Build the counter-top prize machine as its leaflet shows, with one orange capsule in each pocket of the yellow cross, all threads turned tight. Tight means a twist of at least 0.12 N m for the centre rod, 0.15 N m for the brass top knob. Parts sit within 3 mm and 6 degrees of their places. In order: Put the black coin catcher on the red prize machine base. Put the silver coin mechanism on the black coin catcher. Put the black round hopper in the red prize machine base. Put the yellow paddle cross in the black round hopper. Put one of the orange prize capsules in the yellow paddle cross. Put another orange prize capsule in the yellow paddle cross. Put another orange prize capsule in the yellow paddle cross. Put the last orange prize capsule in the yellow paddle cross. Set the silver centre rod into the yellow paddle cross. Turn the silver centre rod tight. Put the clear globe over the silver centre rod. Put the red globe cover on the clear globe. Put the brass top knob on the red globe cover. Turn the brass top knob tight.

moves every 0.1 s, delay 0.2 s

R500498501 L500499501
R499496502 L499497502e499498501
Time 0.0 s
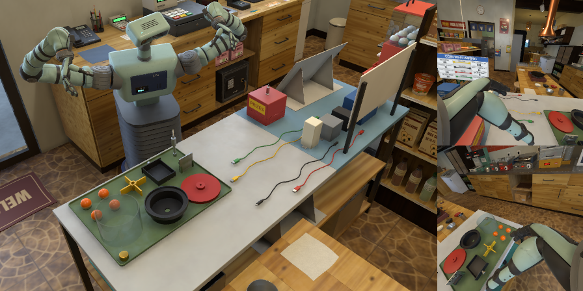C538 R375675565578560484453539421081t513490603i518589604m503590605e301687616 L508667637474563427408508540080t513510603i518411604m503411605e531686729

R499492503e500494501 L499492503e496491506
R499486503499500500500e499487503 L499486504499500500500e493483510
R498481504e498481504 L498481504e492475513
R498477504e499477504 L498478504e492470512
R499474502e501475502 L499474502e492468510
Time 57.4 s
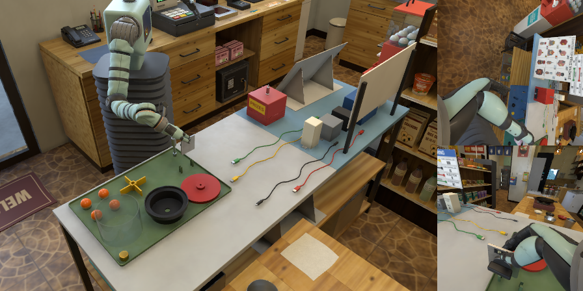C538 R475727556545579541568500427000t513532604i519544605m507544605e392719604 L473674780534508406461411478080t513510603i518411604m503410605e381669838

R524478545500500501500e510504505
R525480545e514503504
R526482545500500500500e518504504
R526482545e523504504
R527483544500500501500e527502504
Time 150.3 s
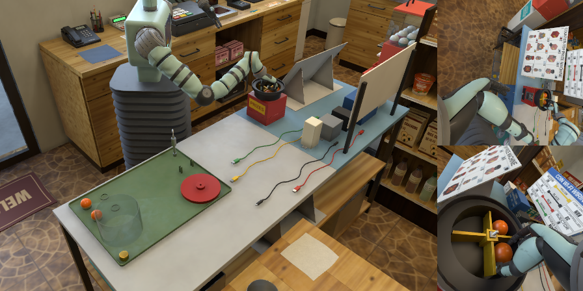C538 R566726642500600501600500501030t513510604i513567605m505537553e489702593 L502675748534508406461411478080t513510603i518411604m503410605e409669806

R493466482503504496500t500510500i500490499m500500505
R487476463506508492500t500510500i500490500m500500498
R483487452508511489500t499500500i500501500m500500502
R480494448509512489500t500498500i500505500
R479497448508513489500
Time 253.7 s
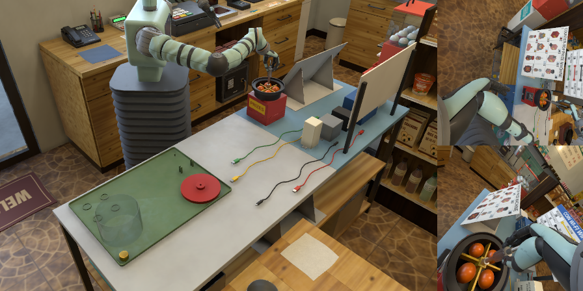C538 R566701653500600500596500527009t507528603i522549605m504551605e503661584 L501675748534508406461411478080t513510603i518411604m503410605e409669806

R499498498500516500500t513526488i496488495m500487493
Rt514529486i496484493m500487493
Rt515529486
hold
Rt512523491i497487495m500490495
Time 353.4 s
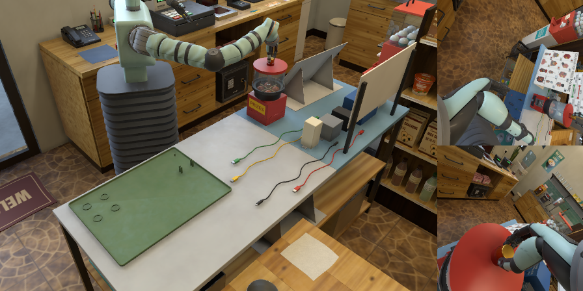C538 R566688653500600499561501579021t513522604i521555606m505557605e498660588 L462675765556508418468411469080t513510603i518411604m503410605e357669798

R499499498501547500500
R499498498500547499500
R499498499499546499500
R499498499499547500500
R499498498500547500500
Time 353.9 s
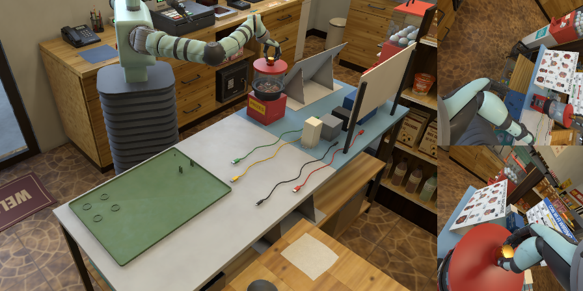C538 R566688653500600500600500502021t513522604i520555605m505556605e500652591 L462675765556508418468411469080t513510603i518411604m503410605e357669798

R499498498499547500500
R499498499499545500500
R498498499499534499500
R498497498499522499500
R498497498499512500500
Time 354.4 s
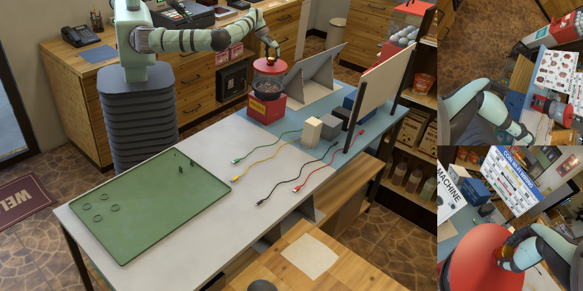C538 R566688653500600500571500429021t513522604i520555605m505556605e504645608 L462675765556508418468411469080t513510603i518411604m503410605e357669798

hold
hold
R498498498500497500500t501511497i499493498m500494498
R498498498500493500500t500504499i500498499m500498499
R498498499500484500500t500499500i500501500m500501500
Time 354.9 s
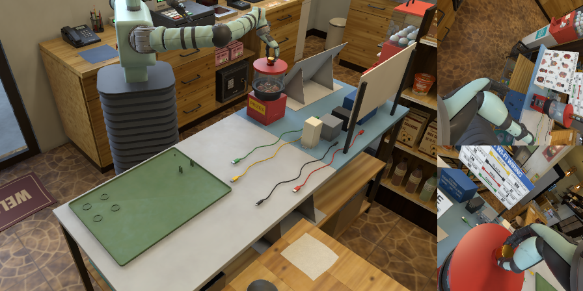C538 R566688653500600499564500423022t513522604i521555605m505556605e505644611 L462675765556508418468411469080t513510603i518411604m503410605e357669798

R499498499500475500500t499499500i500501500m500502500
R499498498501465500500t499498500i500501500m500502500
R499499498501457500500t499498500i500502500m500502500
R499499498500454500500t499497500i500503500m500503500
R499499498500454500500i499503500
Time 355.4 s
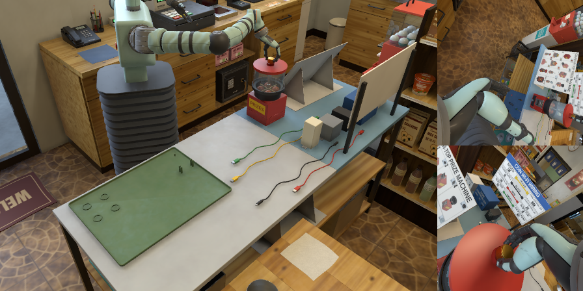C538 R566688653500600499594500467027t513519604i521558606m505559605e502650598 L462675765556508418468411469080t513510603i518411604m503410605e357669798

R499499499501454500500m500501500
R499499499501453500500
R499499499501453500500
R500499498501454500500
R500499499501454501500
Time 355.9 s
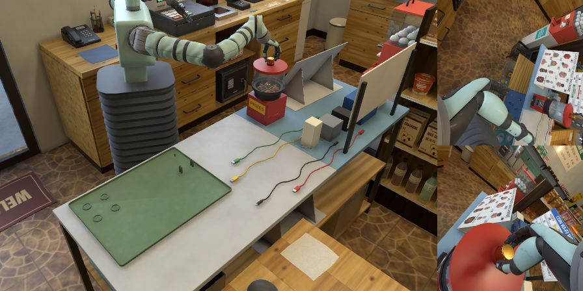C538 R565688653501600499585500552032t513517605i520561606m505561605e498657586 L462675765556508418468411469080t513510603i518411604m503410605e357669798

R500499499501454501500
R500499500501453500500
R499498500500455500500t500503500i500496500m500497500
R498498500500466499500t500506500i500494500m500495500
R498499500500478499500i500494500m500495500
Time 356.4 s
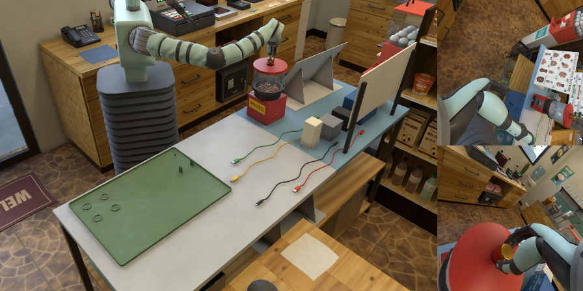C538 R566688652500600500514500599031t513517605i520561606m505561605e502660598 L462675765556508418468411469080t513510603i518411604m503410605e357669798

R498499499499492500500t500505500i500494500m500495500
R499498498499504500500t500501500i500498500m500499500
R499499498500515500500t500507499i499497499m500498499
R499499498500525500500t501513497i499494498m500495498
R499499498500535500500t501516495i499492497m500493497
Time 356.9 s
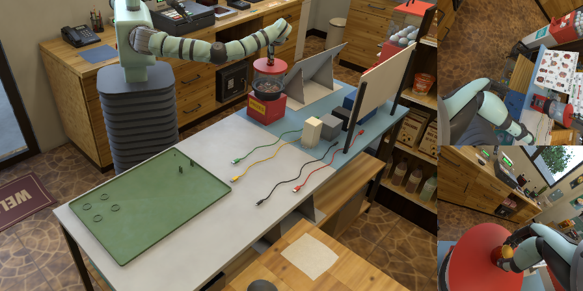C538 R566688653501600500506500600024t513520605i520556606m506557606e503660600 L462675765556508418468411469080t513510603i518411604m503410605e357669798

R499499498500543500500
R499498499500546500500t502516496i498491498m499491497
R499498499501546500500t502515496i498491498
R499498499501546499500
R499498499500547499500e503489505
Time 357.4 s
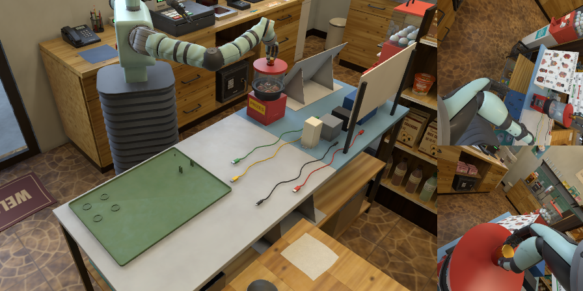C538 R566688653500600499574501567021t513522604i520555606m505557605e498658586 L462675765556508418468411469080t513510603i518411604m503410605e357669798

R499498498500547500500
R499498499500546500500
R499498499499547499500
R499498498499547499500
R499498498499547500500
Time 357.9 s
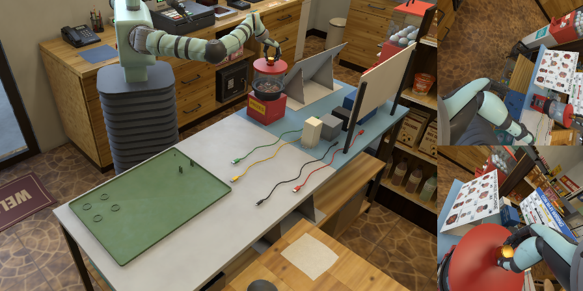C538 R566688653500600500599500484021t513522604i520555606m505556605e501651594 L462675765556508418468411469080t513510603i518411604m503410605e357669798

R499498499499545500500
R499498499499534500500
R498497498499522500500t500512497i499493498m500494498
R498497498500509500500t500504499i500498499m500498499
R498498498500496500500t500499500i500501500m500501500
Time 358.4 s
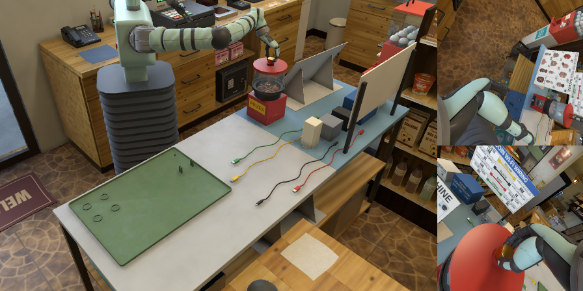C538 R566688653500600500565500424021t513522605i520555606m505556605e505645611 L462675765556508418468411469080t513510603i518411604m503410605e357669798

R498498498500485500500t501499500i500501500m500501500
R498498499500475500500t500499500i500502500m500502500
R499499499500465500500t500498500i500502500m500502500
R499499498501458500500t499496500i499505500m500504500
R499499498501454500500t499497500i499505500
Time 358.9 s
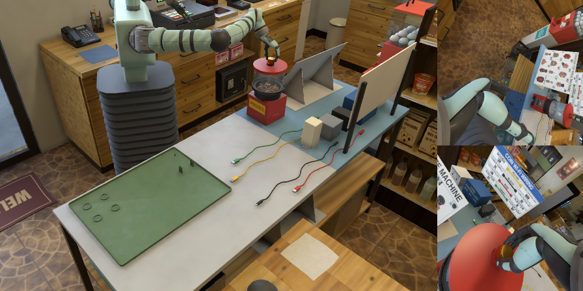C538 R566688653500600499587500451027t514519605i521559606m505559606e503648602 L462675765556508418468411469080t513510603i518411604m503410605e357669798

R499499498500453500500t499499500i500503500
R500499499501453500500i500500499
R500499499501453500500
R499498499501454500500i500499500
R499498498501454500500
